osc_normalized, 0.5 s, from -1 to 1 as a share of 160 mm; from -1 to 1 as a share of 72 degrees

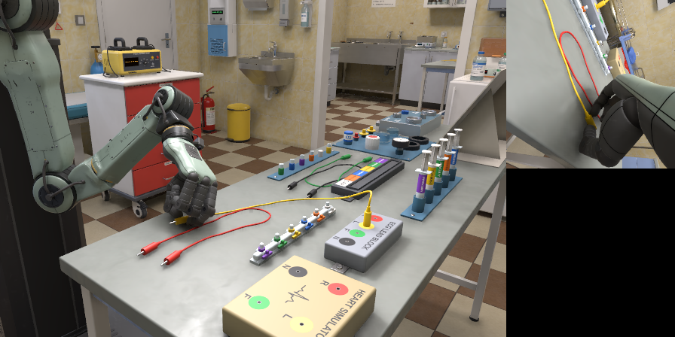R 442 111 2, 5 -48 -88, 100 3 4, 8, tips 22 37 129, 24 76 131, 8 53 89, -13 48 80. Base. Camera 1053 -318 375, -66 68 -33, 72 70 1

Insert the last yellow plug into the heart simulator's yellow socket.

[-0.001, -0.005, -0.010, 0.000, 0.000, 0.000, 0.98, 0.005, 0.032, -0.003, -0.001, -0.033, -0.001, 0.000, 0.000, 0.000, 0.000, 0.000, 0.000, 0.000, 0.000, 0.000]
